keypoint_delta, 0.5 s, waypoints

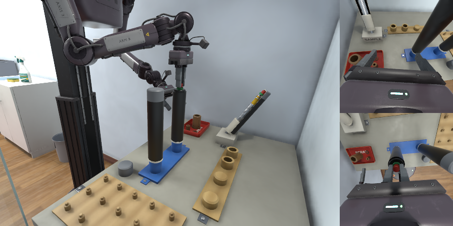R 44 115 658, 0 100 0, -52 0 -86, 18. L 41 250 808, 61 57 -54, -66 0 -75, 110. Base. Camera 420, 1 34 94, 100 -3 0

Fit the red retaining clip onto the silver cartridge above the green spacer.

R500496500506501513491501487 L500500500 B500500500
